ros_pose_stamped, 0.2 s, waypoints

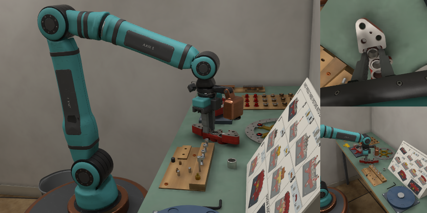R 545 -85 40, 0 0 -100, 60 80 0, 22. Camera 550 -1178 505, -15 94 -32, 99 12 -9
pose: {position: {x: 0.5453, y: -0.0845, z: 0.0400}, orientation: {x: 0.317, y: 0.948, z: 0.000, w: 0.002}}
gripper: {position: 0.0222}

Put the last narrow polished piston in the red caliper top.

pose: {position: {x: 0.5453, y: -0.0842, z: 0.0399}, orientation: {x: 0.317, y: 0.948, z: 0.000, w: 0.002}}
gripper: {position: 0.0372}
